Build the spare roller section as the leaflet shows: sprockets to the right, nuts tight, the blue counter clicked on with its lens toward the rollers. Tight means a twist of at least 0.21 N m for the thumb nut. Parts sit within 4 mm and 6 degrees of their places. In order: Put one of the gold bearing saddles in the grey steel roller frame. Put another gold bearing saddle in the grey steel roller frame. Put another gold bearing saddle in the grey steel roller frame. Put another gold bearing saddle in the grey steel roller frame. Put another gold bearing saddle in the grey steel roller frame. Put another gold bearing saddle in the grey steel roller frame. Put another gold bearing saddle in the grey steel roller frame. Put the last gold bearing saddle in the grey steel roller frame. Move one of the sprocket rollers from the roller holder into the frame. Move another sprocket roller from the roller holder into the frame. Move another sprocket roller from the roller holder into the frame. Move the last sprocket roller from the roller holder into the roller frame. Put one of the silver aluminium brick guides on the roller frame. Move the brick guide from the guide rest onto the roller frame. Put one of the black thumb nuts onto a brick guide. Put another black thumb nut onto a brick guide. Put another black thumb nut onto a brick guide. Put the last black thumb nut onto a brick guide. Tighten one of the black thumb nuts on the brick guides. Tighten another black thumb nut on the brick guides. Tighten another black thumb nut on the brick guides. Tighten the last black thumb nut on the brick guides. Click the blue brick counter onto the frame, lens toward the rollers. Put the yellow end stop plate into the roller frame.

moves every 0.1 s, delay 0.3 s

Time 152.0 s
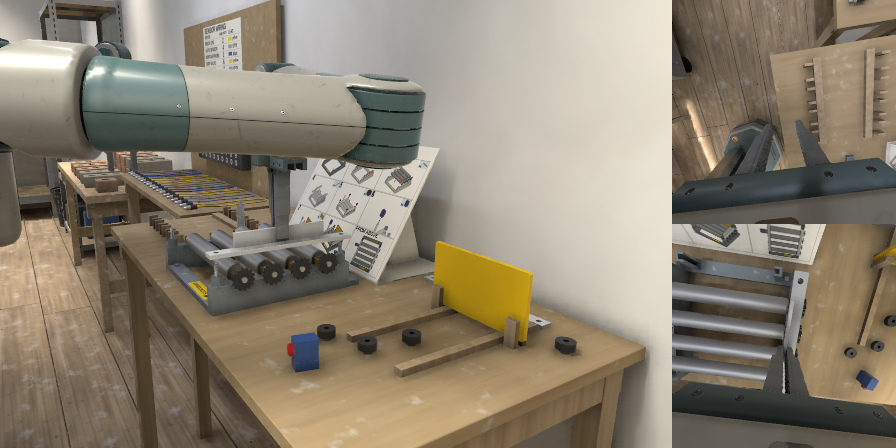C514 R474563484500600500552500415004e511506408 L366547581500600500585500552043e281493577

hold
R499501498
R498503498499499500500
R498507498
R499509499
R500512499
R500514498
R499515498
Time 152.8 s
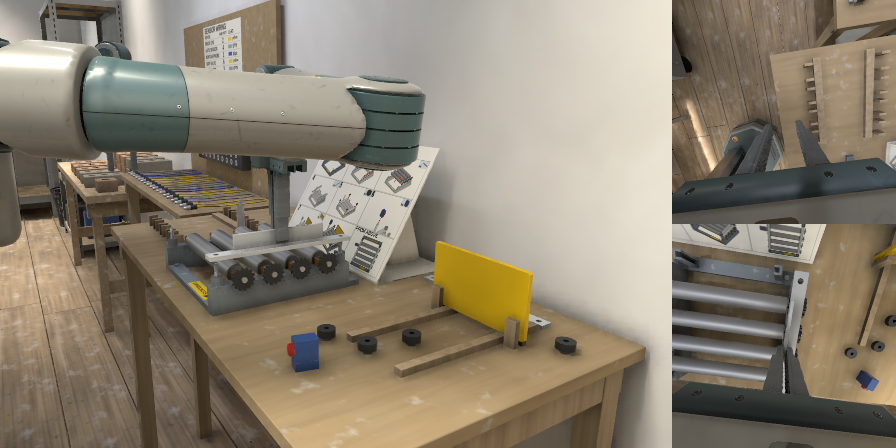C514 R474565483500600499553499415004e511507408 L366547581500600500585500552043e281493577

R500515498
R500510498
R500505499
hold
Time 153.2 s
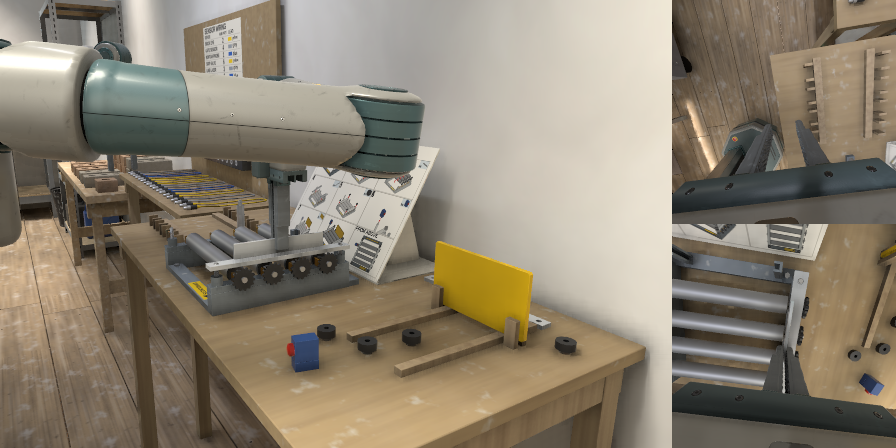C514 R474570483500600499553499415004e511510408 L366547581500600500585500552043e281493577

hold
R499501499500500500514
hold
hold
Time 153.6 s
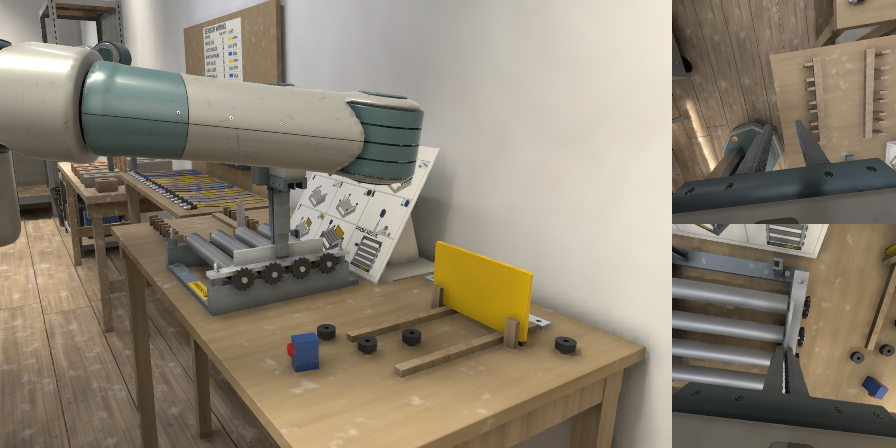C514 R474571483500600499553499415004e511511408 L366547581500600500585500552043e281493577

hold
R500499498
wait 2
R500486499501501500500
R502473500501503500506e501482502
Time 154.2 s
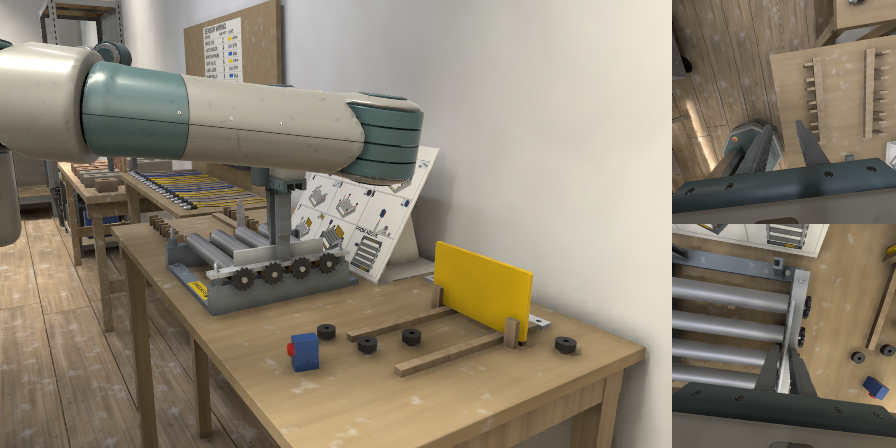C514 R473572483500600499553499415018e511511408 L366547581500600500585500552043e282493577

R513466503501510500500
R525471506500517500500
R541482510500523500500
R552493514500525500500
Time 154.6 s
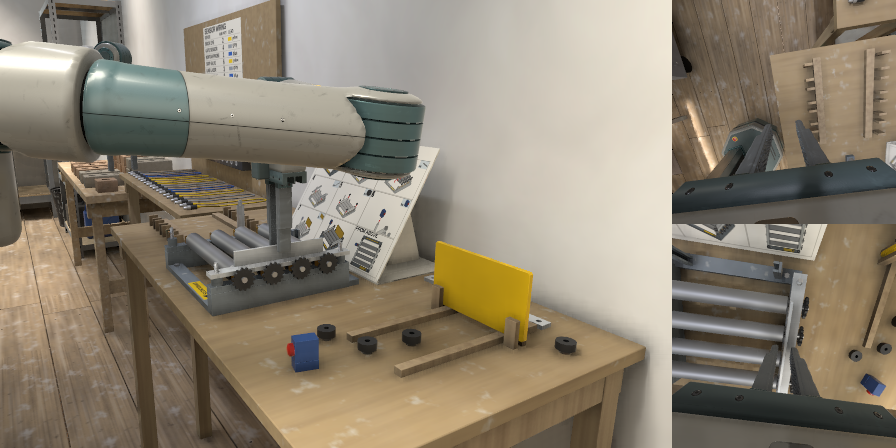C514 R474566484500600500550500413024e511507408 L366547581500600500585500552043e282493577

R559499516500526500500
R561501516500526500500
R561502513501526499500
R561502510501526499500
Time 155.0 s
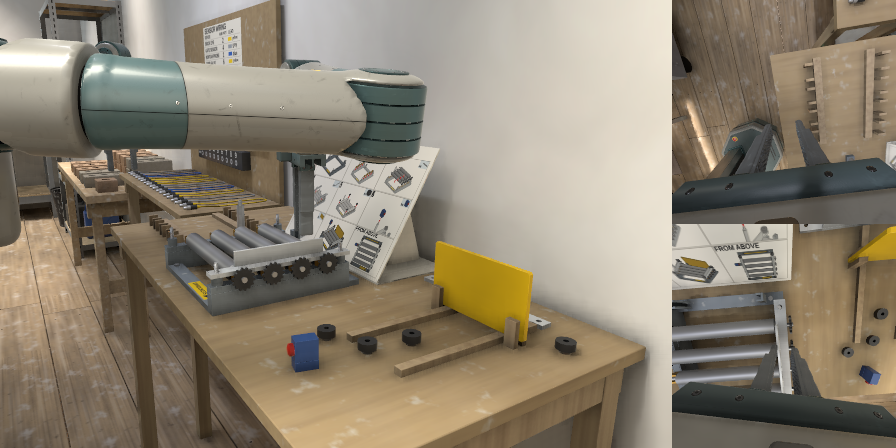C514 R489562488500600499525499403024e511505407 L366547581500600500585500552043e282493577

R562502506501525499500
R562502502501526499500
R562502497500526499500
R561502492500526498500
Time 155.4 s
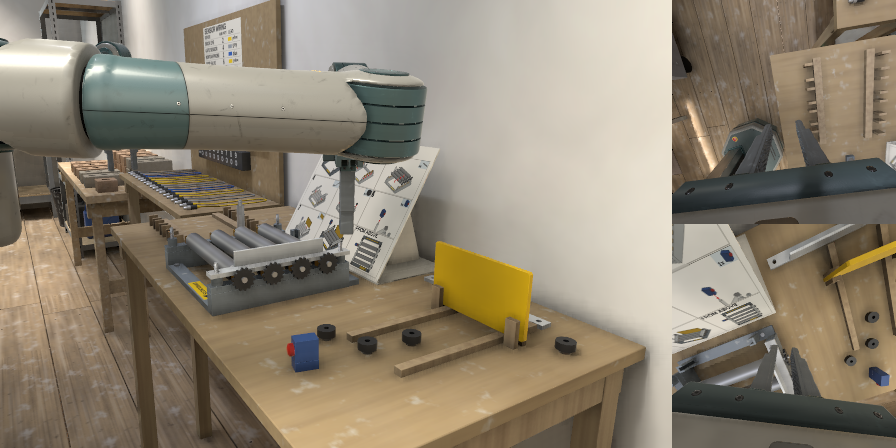C514 R509562492499600499496499400024e511505407 L366547581500600500585500552043e281493577

R561502487500526498500
R561502482501525498500
R561502479501526499500
R560502477500526499500
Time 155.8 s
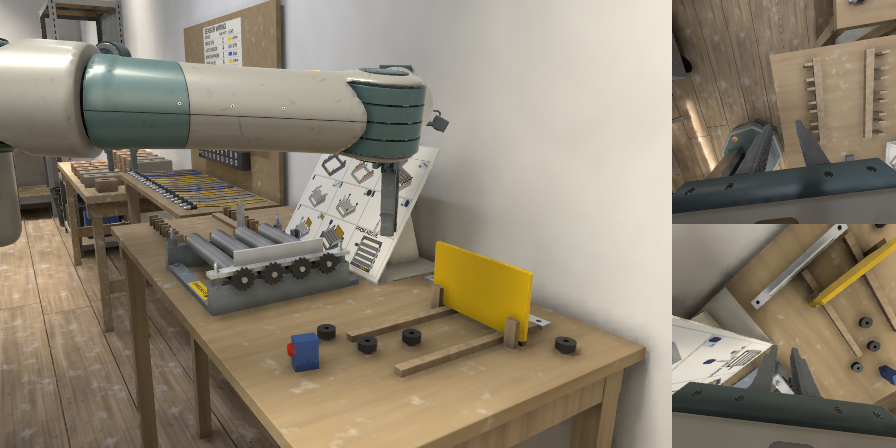C514 R529563491499600499468499405024e511504408 L366547581500600500585500552043e281493577

R559503477500526499500
R557505478500526499500
R550512480500525499500
R540520484500524499500
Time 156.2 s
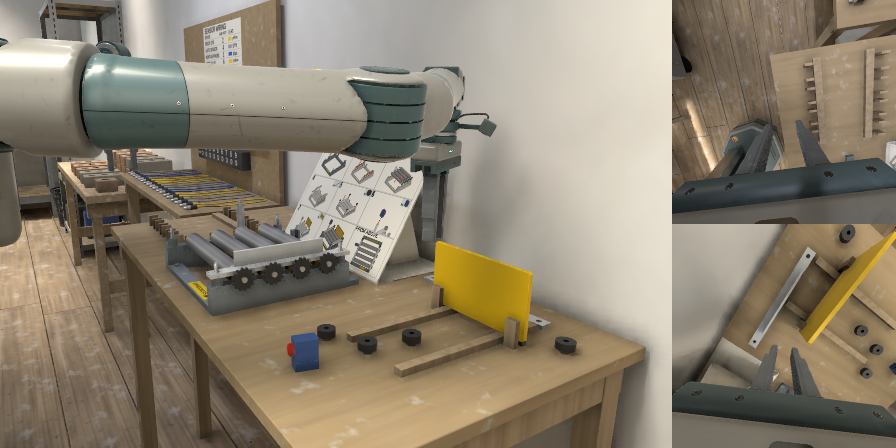C514 R549564484499600500442499419024e511504408 L366547581500600500585499552043e281493577

R525527489500521499500
R514528494500516498500
R505524497500510498500
R501518498
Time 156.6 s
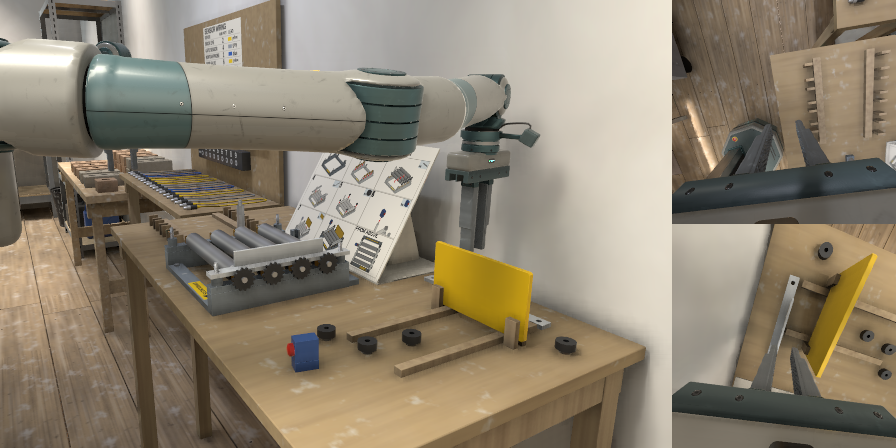C514 R563570479499600500422499437024e510505412 L366547581500600500585500552043e281493577

R500511499
R500506499
hold
R499501499
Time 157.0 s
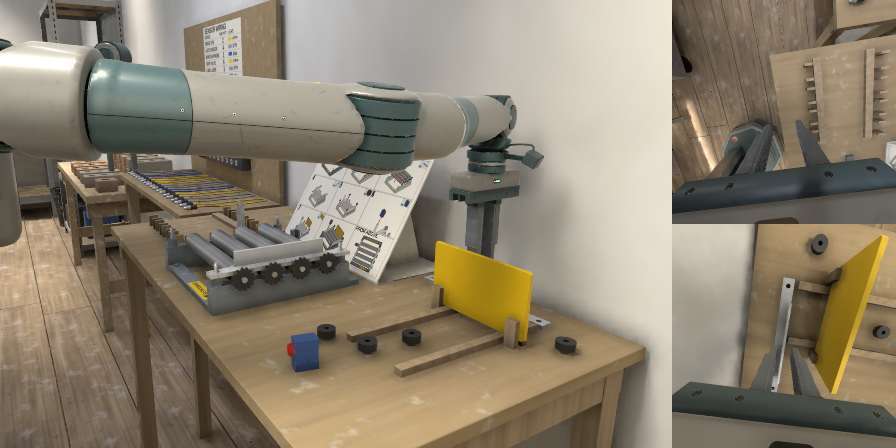C514 R564576478500600500417500445024e510509412 L366547581500600500585500552043e281493577

hold
hold
hold
hold
hold
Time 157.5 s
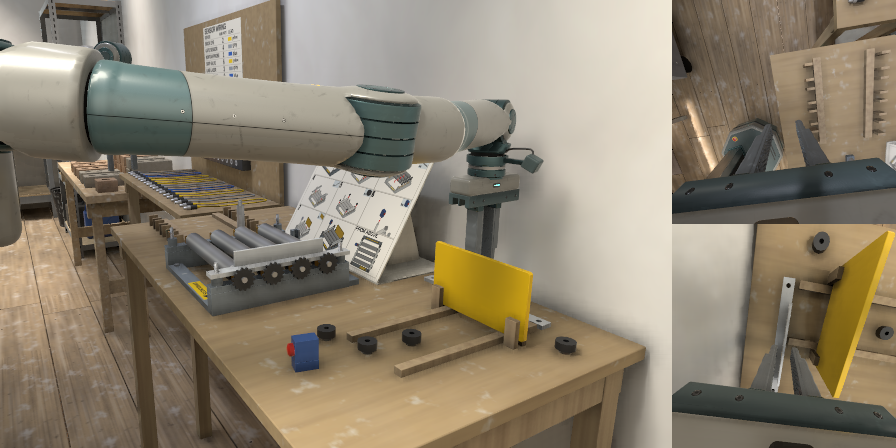C514 R564577478501600500417500445024e510509412 L366547581500600500585500552043e281493577

R498499499
hold
hold
R499499499
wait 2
R499509499
R500519499500500501500
R500525499
R500524500
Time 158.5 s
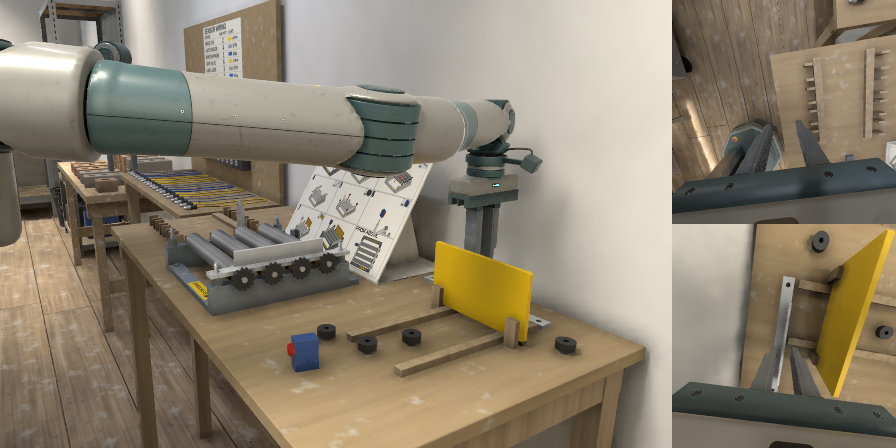C514 R564577478501600500417500445024e510509411 L366547581500600500585500552043e281493577

R499518500
R499513499
R499507498
R499504498
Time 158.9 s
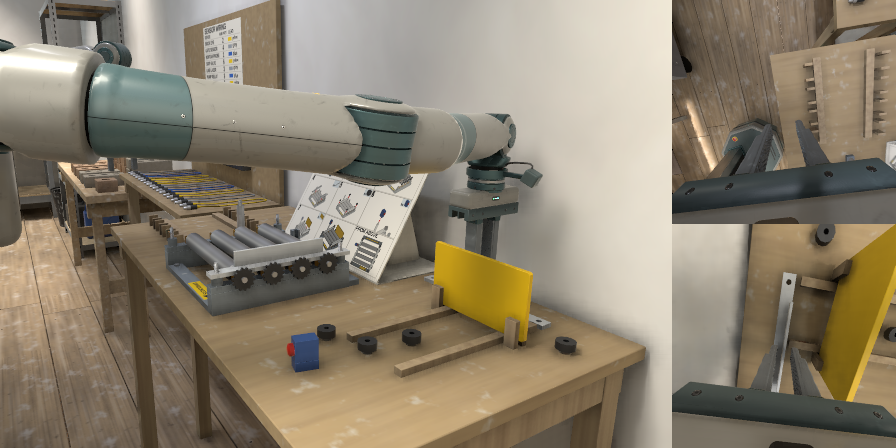C514 R564585479499600500417499445024e509513414 L366547581500600500585500552043e281493577

hold
hold
hold
R499499499500501500475
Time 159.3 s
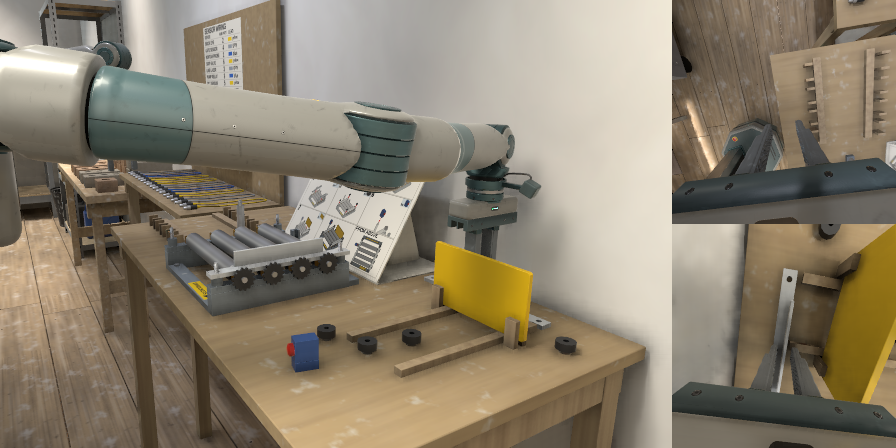C514 R564588478500600500417500444024e509515413 L366547581500600500585500552043e281493577

hold
hold
hold
hold
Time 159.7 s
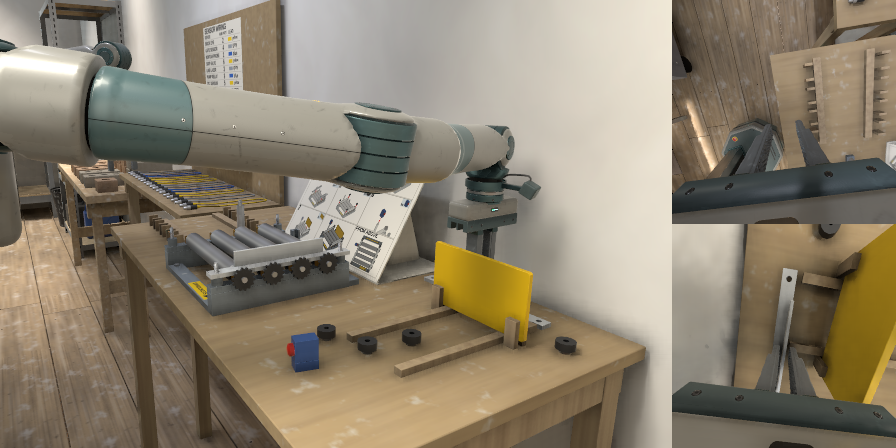C514 R564588478500600500416499445004e509515413 L366547581500600500585500552043e281493577

hold
R500487499
R500475499
R500461499
R499454499501499500500
R498447499500495500500
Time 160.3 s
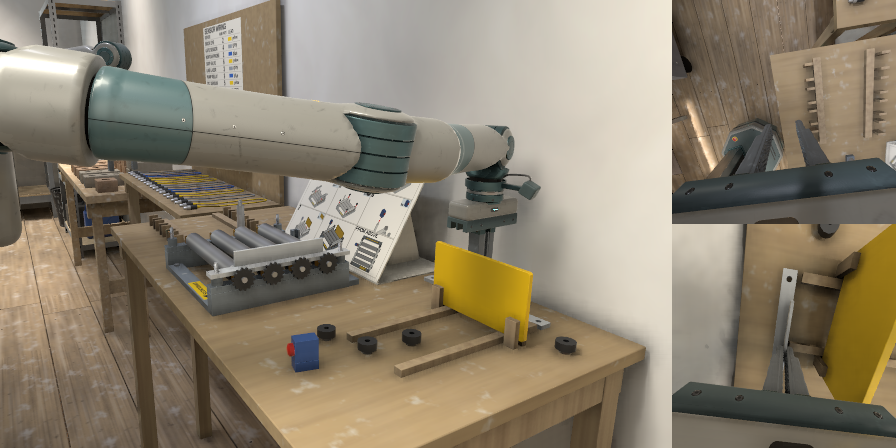C514 R564587478500600500416499445004e509513413 L366547581500600500585500552043e281493577

R499440499500491500500
R499433499500487500500
R498429499500484500500
R494427501500482500500
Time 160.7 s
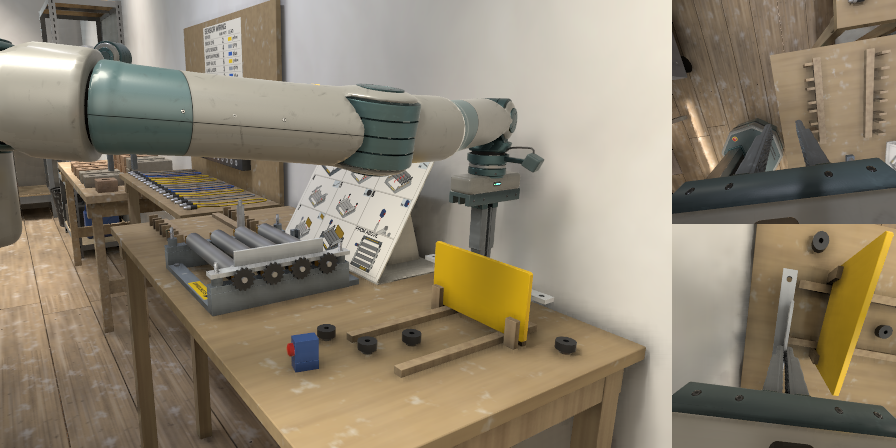C514 R564572478500600500418500443004e510505412 L366547581500600500585500552043e281493577

R487429503500481500500
R473437508500479500500
R459448513500478500500
R445467518500478500500
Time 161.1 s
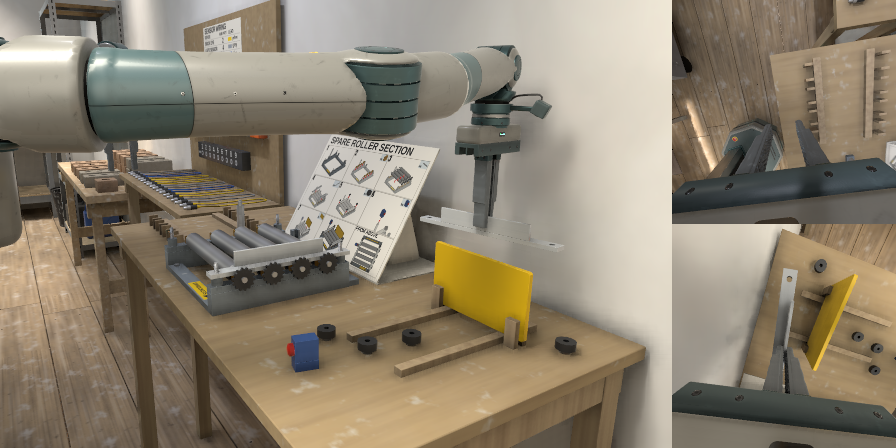C514 R564553479500600500427500431004e510497413 L366547581500600500585500552043e281493577

R437483522500479501500e500489496
R433498523500481501500e500493497
R431505524500482501500e499495500
R431509525500483501500
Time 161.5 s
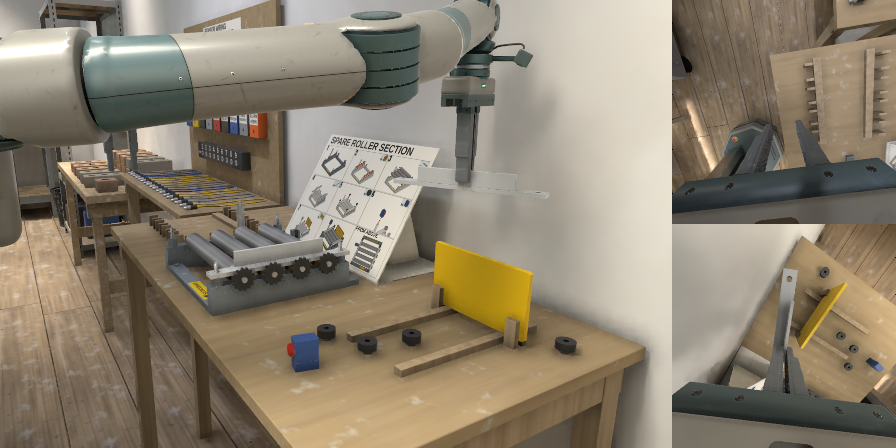C514 R551534484501600500448500414004e510488411 L366547581500600500585500552043e281493577

R431510526500483501500
R431510528500483501500
R432511529500484501500
R432511530500484501500
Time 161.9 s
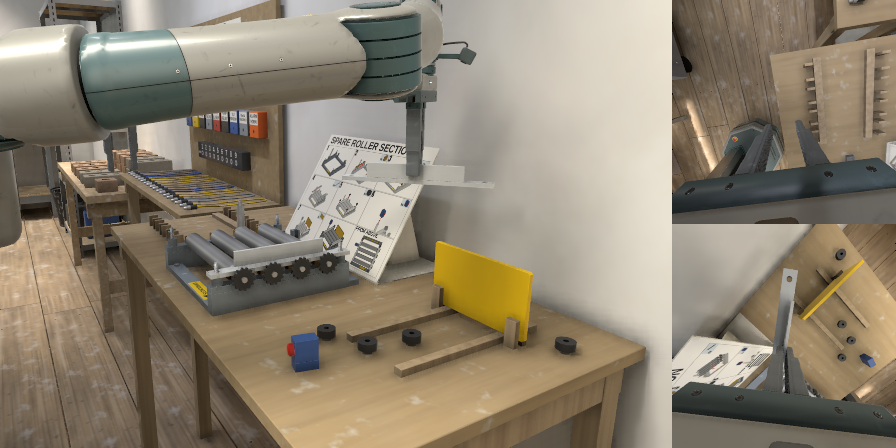C514 R529536492501600500467500406004e510487411 L366547581500600500585500552043e281493577

R434510531500484501500
R434509532501483501500
R435509533501483501500
R435510533501483501500
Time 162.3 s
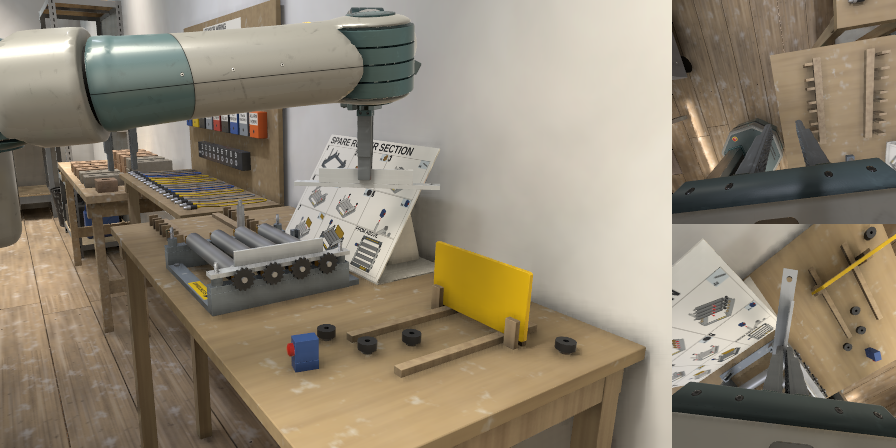C514 R507540502501600499485499401004e508489420 L366547581500600500585500552043e281493577

R436510533500483501500
R436509533500483501500
R436509534500484500500
R436509534501484500500
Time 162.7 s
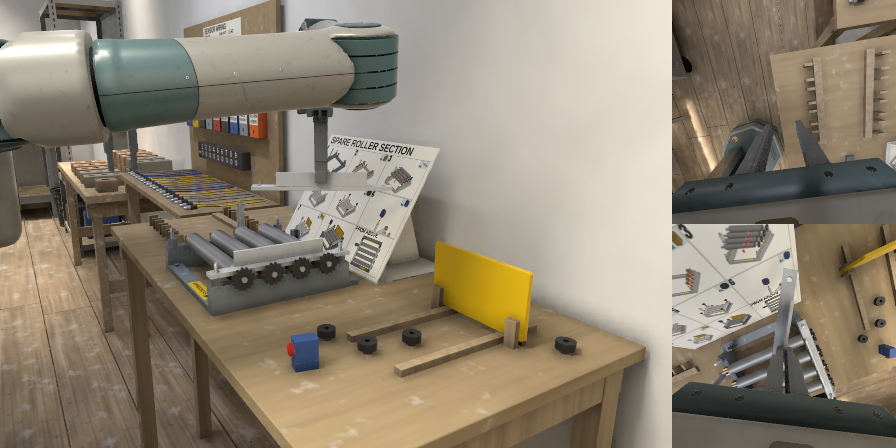C514 R486543513500600500504500400004e503490433 L366547581500600500585500552043e282493577

R436509533501483500500
R436509533501483501500
R437511532500483501500
R441519530500482500500
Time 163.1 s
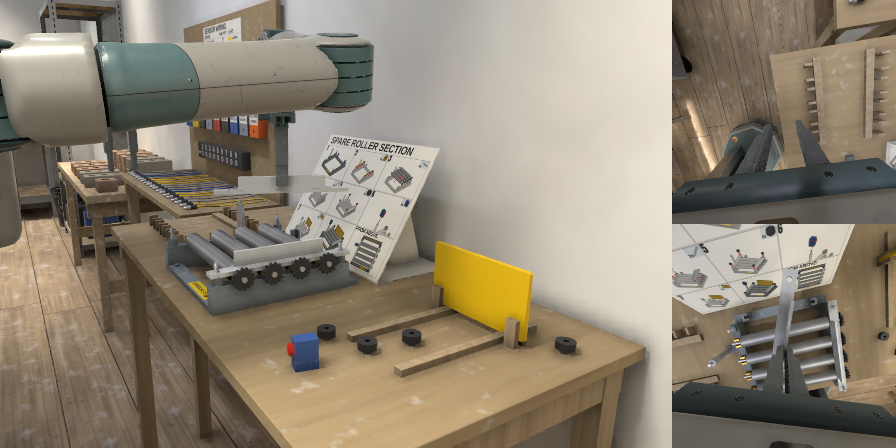C514 R466547525500600499523499403004e495492448 L366547581500600500585500552043e282493577

R449529526501482500500
R465536518501485500500
R481536509501490500500
R493525502501494500500
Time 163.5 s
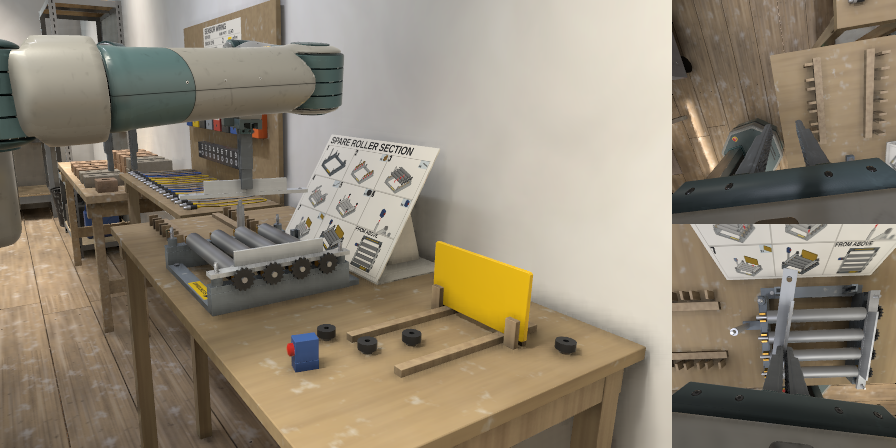C514 R446551536500600499542499409004e484495463 L366547581500600500585500552043e282493577

hold
hold
hold
hold
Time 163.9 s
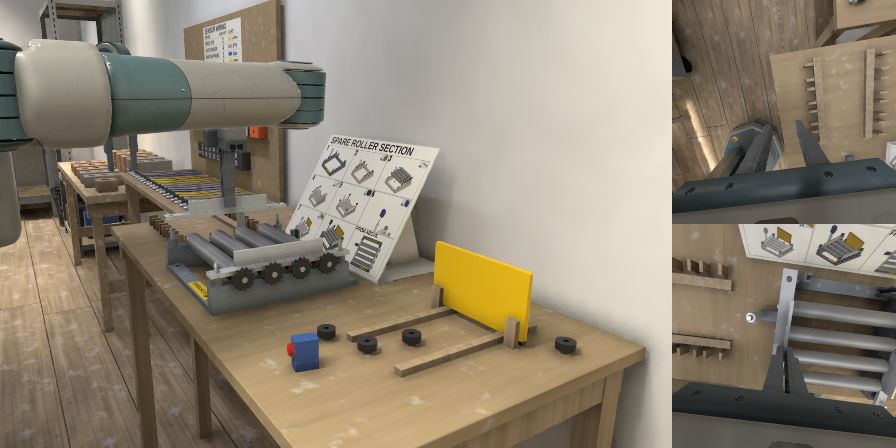C514 R439562539500600499552499414004e482500466 L366547581500600500585500552043e282493577

hold
hold
hold
hold
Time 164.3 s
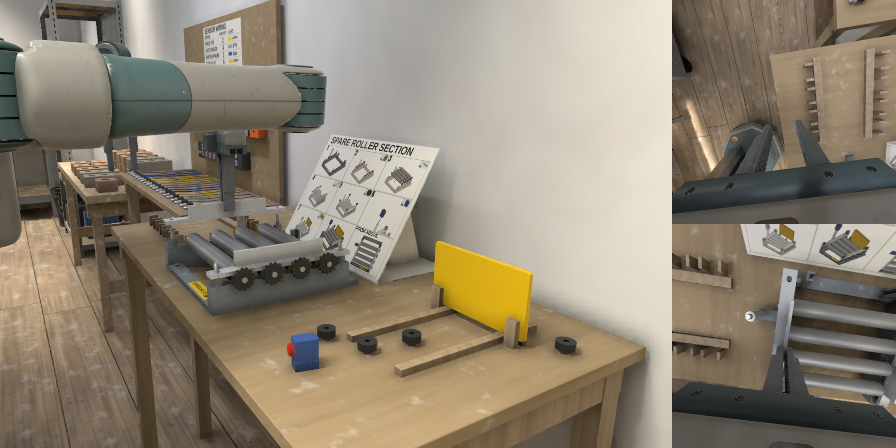C514 R439563539500600500553500415004e482501465 L366547581500600500585500552043e282493577

hold
hold
R501498499
hold
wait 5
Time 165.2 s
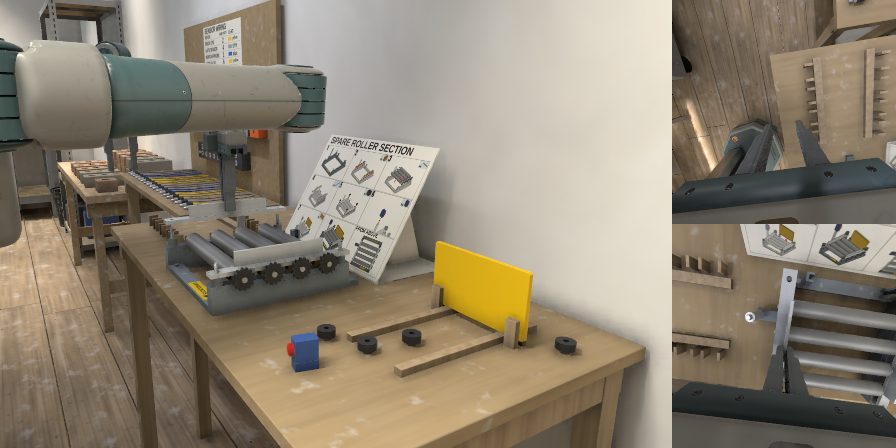C514 R439563539500600500553500415004e482500465 L366547581500600500585500552043e282493577

hold
R499500497
R499501496
R499504496
R499506497
R499508498499500500500
R499510498
R499511499
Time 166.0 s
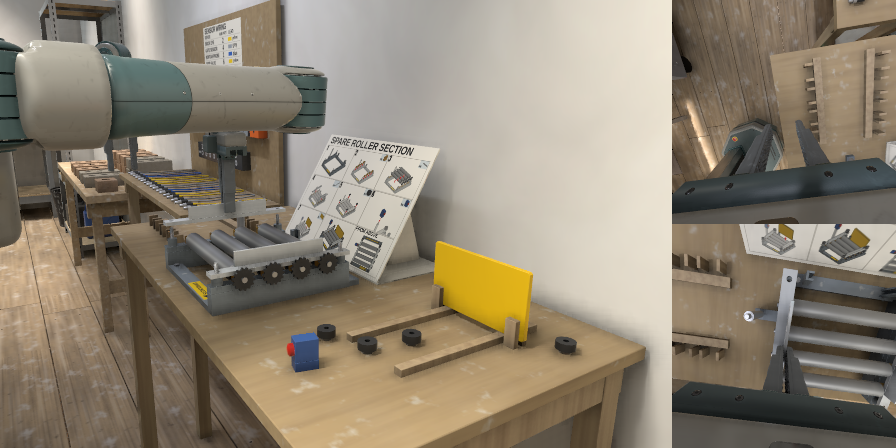C514 R439564539500600500553500415004e482501465 L366547581500600500585500552043e282493577

R500512499
R500513499
R500512498
R500508498
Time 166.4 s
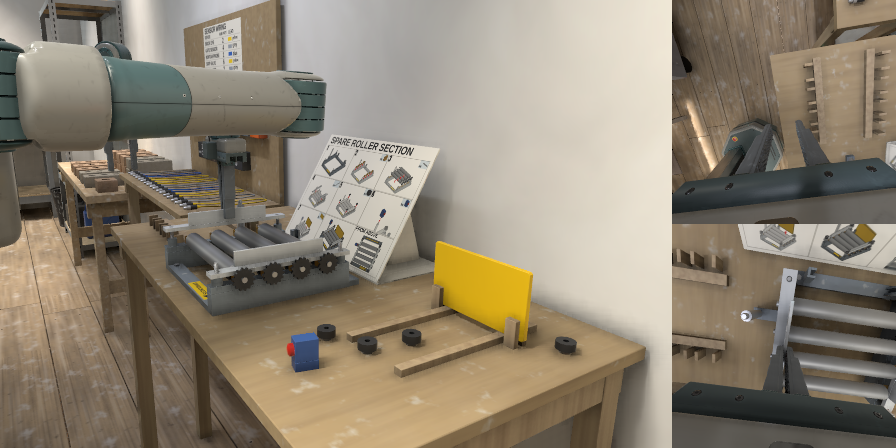C514 R439568539500600499553499415004e481504466 L366547581500600500585500552043e282493577

hold
hold
R500501498500500500514
hold
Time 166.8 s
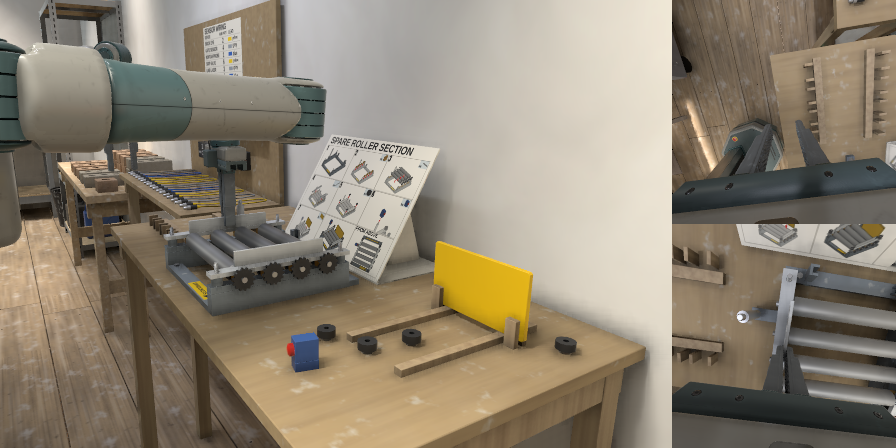C514 R439571539500600499553499415004e482505465 L366547581500600500585500552043e282493577

hold
hold
hold
hold
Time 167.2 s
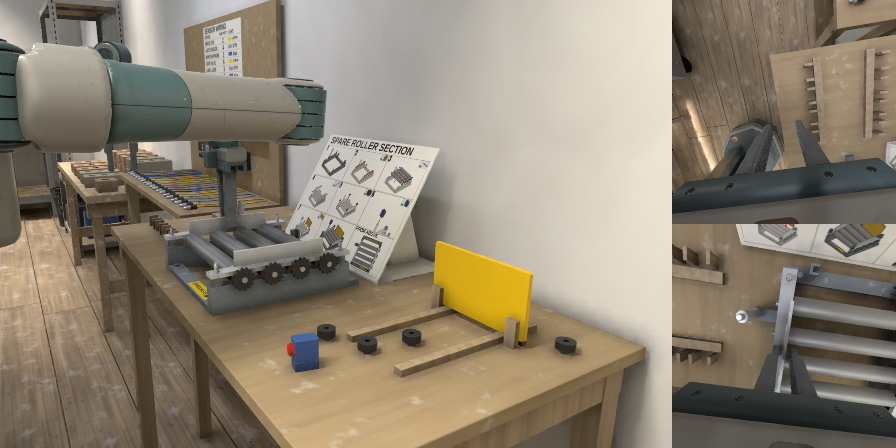C514 R439572539500600499553499415018e482506465 L366547581500600500585500552043e282493577

R500486499
R501472497500501500500
R506458489500503500500
R513455477500505500524
R522466461500506500500
R529481449501506500500
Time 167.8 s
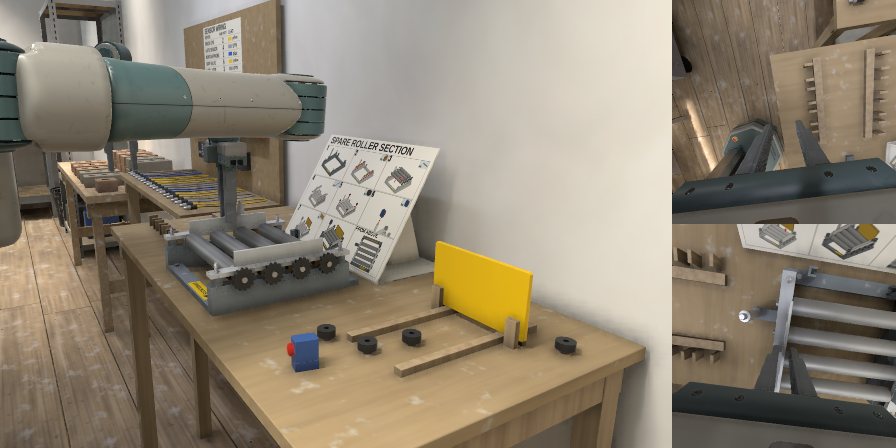C514 R439565538500600499552499415018e482502465 L366547581500600500585500552043e282493577

R534495441500506501500
R535502438500506501500
R535504438499506501500
R535505437499506500500
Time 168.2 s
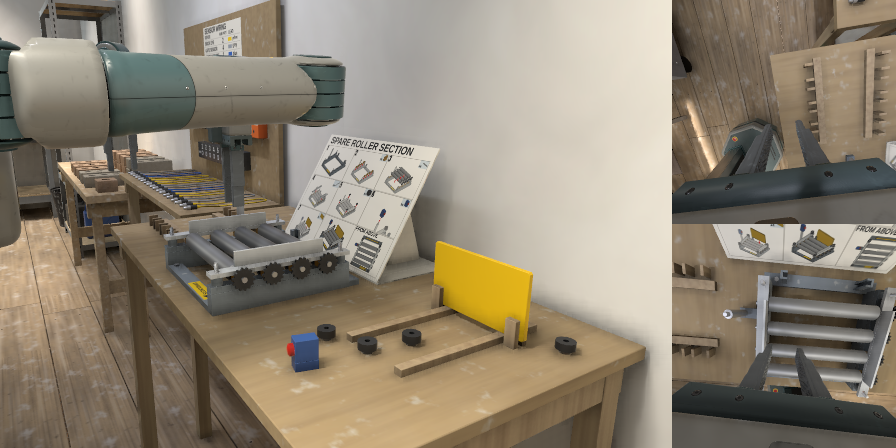C514 R446557527500600500547500412042e489497457 L366547581500600500585500552043e282493577

R535505437499505500500
R535505437499505500500
R535505437499505500500
R535504438499506500500
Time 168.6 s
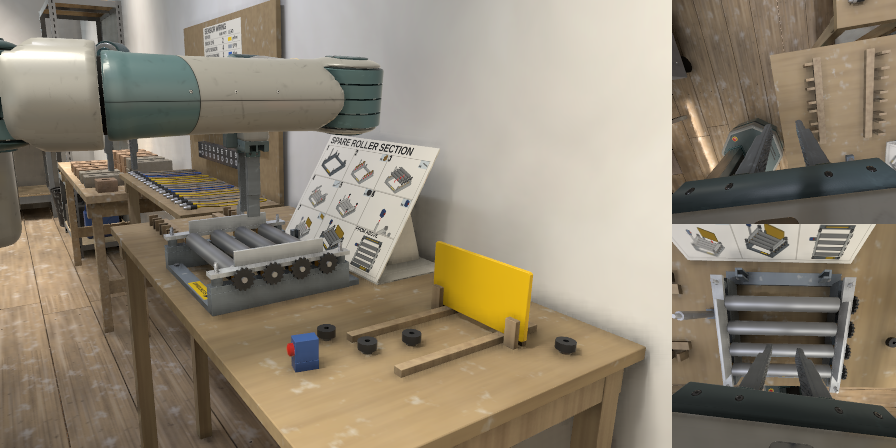C514 R457558507500600500541500409042e501499438 L366547581500600500585500552043e282493577

R535504438500506500500
R535504438500506500500e512502428
R535505437500506500500e508500426
R535505437499506500500
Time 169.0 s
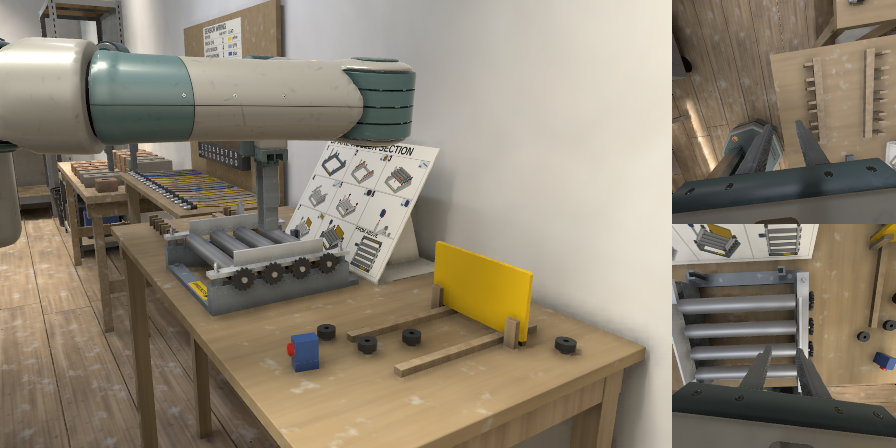C514 R470560485500600500534500406042e511501410 L366547581500600500585500552043e282493577

R535505437499505500500
R535505438499505500500
R534509439499506500500
R533515441500506500500
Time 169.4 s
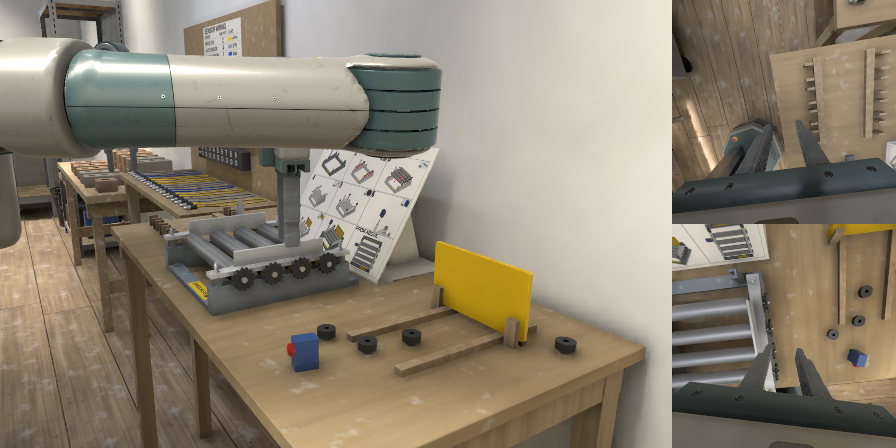C514 R482562465500600500528500404042e513502385 L366547581500600500585499552043e282493577

R528527450500507500500
R521538461500506500500
R513541476499505500500e492513475
R506536487
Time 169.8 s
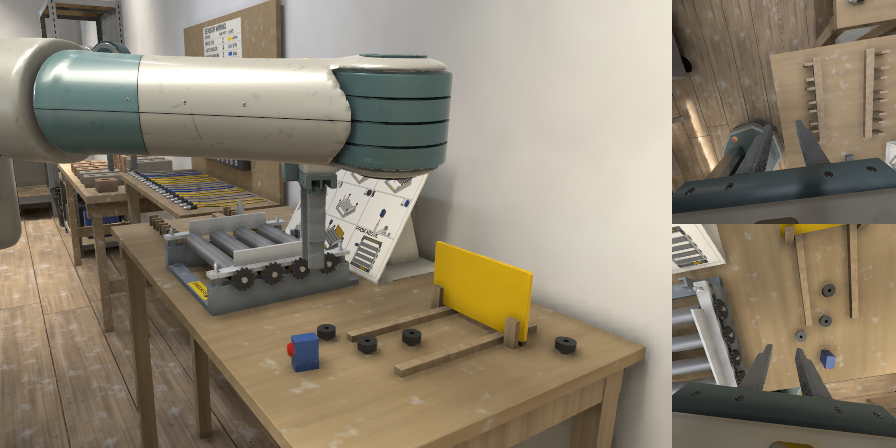C514 R493566446500600501522501402042e509504362 L366546581500600500585499552043e282493577

R502526495500502499500
R500518498
R500510499
R500506499
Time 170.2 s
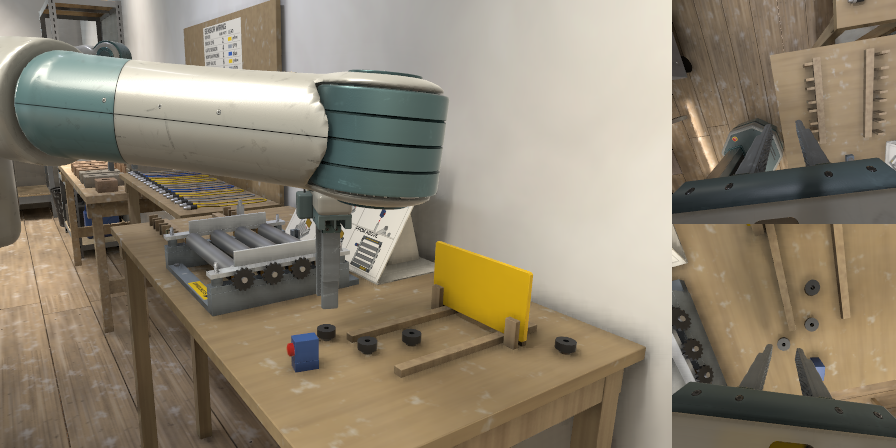C514 R496579440499600500517500402042e507508356 L366546581500600500585500552043e282492577

hold
hold
hold
R499499500
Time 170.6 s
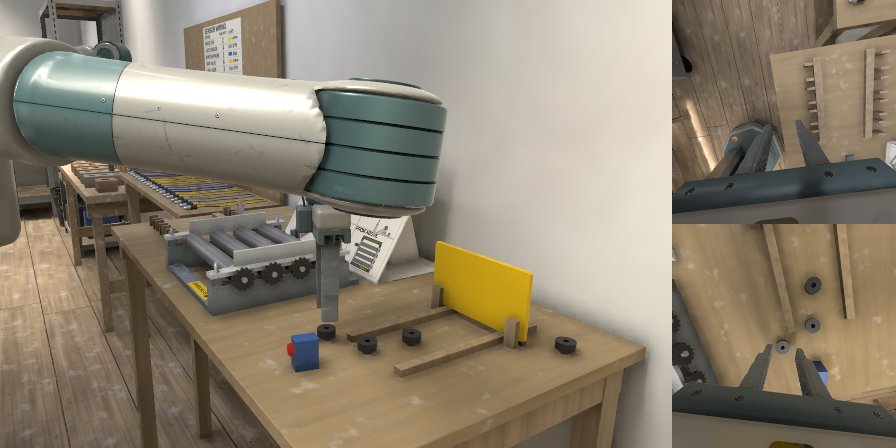C514 R496582440500600500517500401042e506509355 L366547581500600500585500552043e282492577

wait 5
R499499500
hold
hold
hold
R499501500500505500500
R499503500500509500500
R499508500500514500500
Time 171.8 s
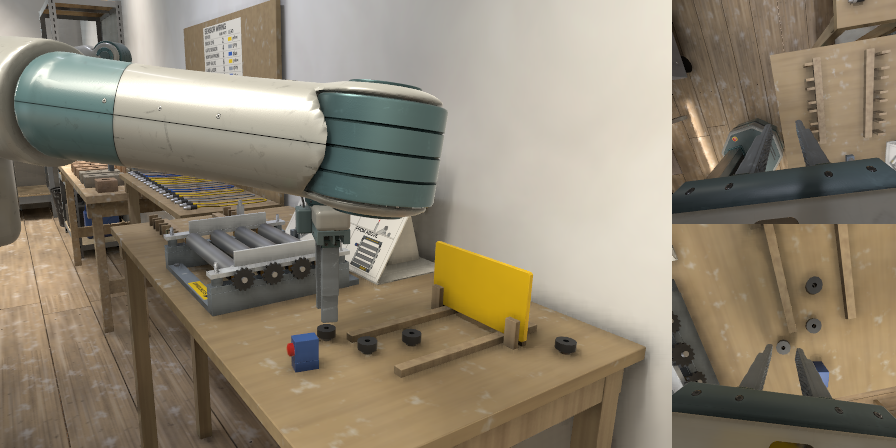C514 R496582440500600500517500401042e507509356 L366547581500600500585500552043e282492577

R499512501500515500500
R499516500500511500500
R499518500
R500516499500502500500
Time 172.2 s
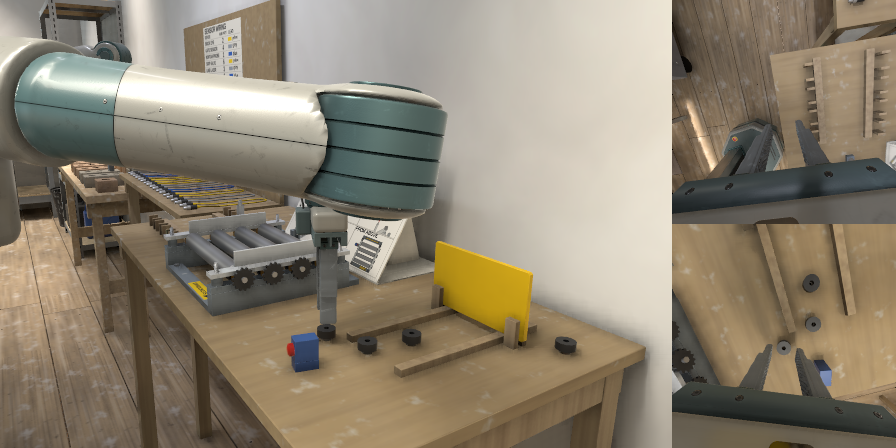C514 R496583441500600500507500400042e507511356 L366547581500600500585500552043e282492577

R499513499
R499508499
hold
R500502499
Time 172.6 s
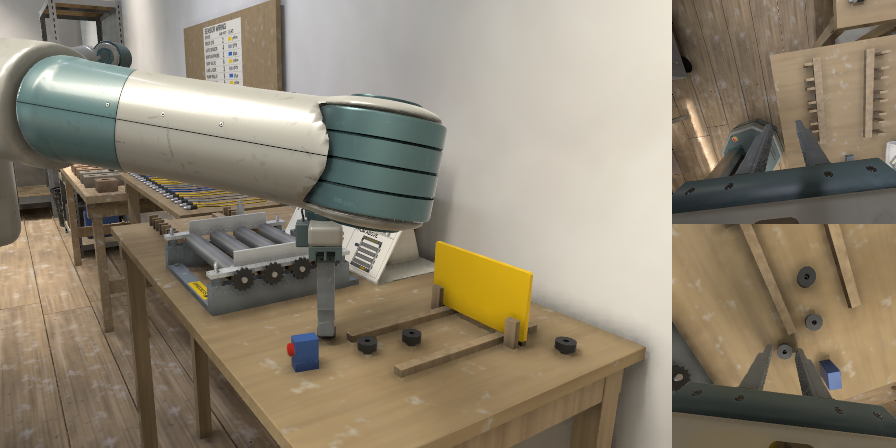C514 R496589441500600500499500400042e506513357 L366547581500600500585500552043e282492577

hold
R500500499500500500473
hold
hold
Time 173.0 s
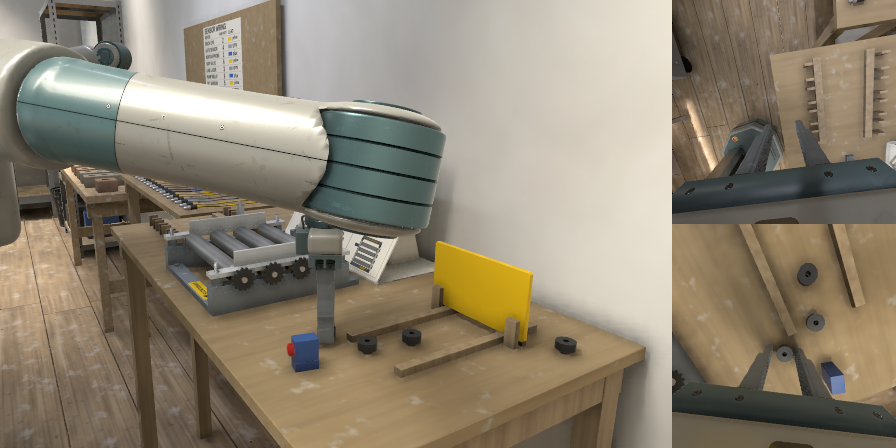C514 R496591441500600500499500400042e506514357 L366547581500600500585500552043e282492577

hold
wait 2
R496486501500499500500
R491473503500497500500
R476464510500495500500e507485515
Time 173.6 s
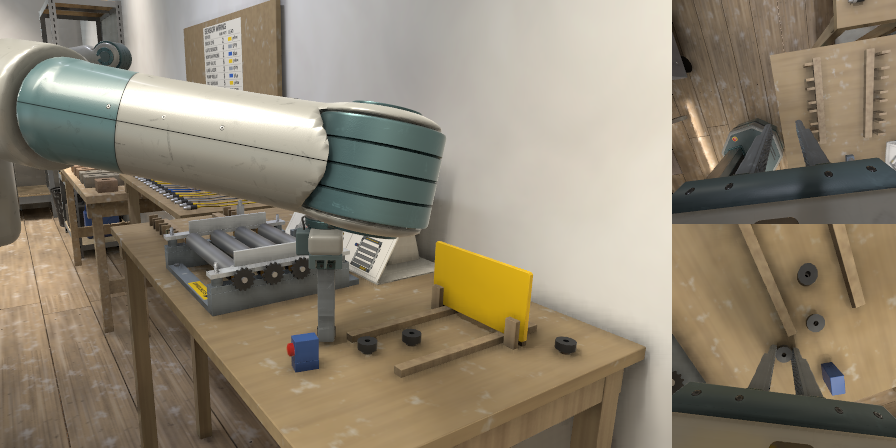C514 R496591441500600500499500400028e506514357 L366547581500600500585500552043e282492577

R460463517500493500500
R446466523500492500500
R440468525499491500500
R438470525499491501500
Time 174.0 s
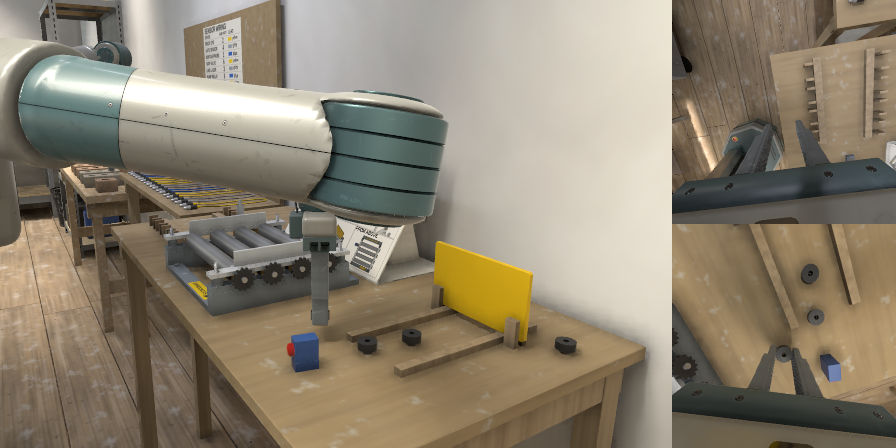C514 R490582443500600500504500400028e508510360 L366547581500600500585500552043e282493577

R438471525500491501500
R438471525500491501500
R438471525500491501500e502485574
R438471526500491501500e498483578
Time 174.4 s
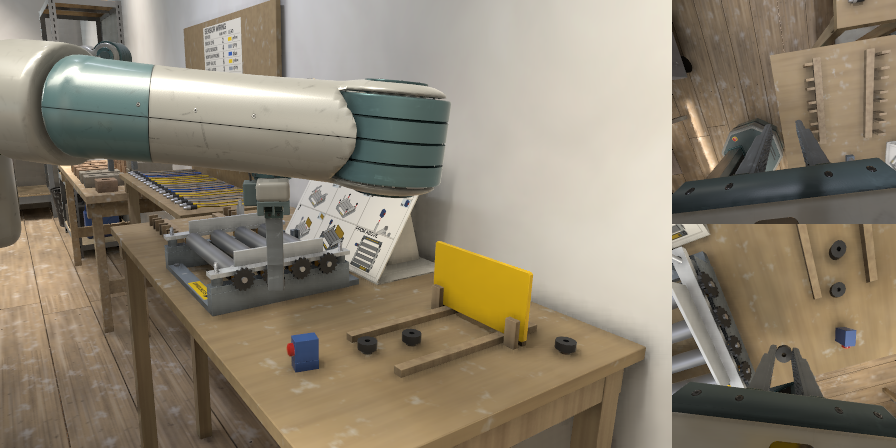C514 R470572452500600500513500401028e512508378 L366547581500600500585500552043e282493577

R441476525500491501500e492483578
R455493518500493501500
R471510511500494501500
R487516503
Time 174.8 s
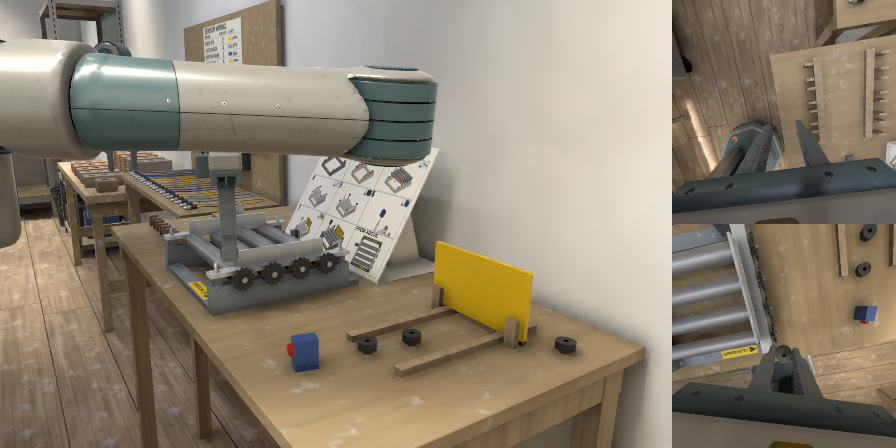C514 R453563460500600500522500403028e512504396 L366547581500600500585500552043e282493577

hold
hold
R499500499
hold
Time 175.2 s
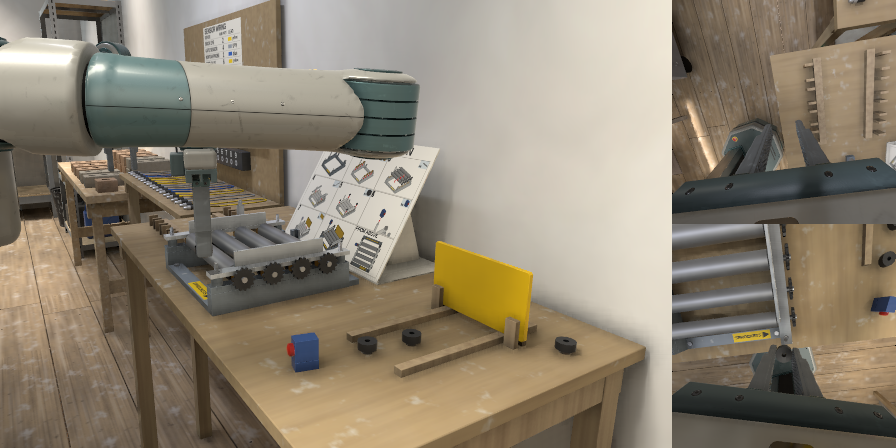C514 R443566464499600499528499404028e510505412 L366547581500600500585500552043e282492577

hold
hold
hold
hold
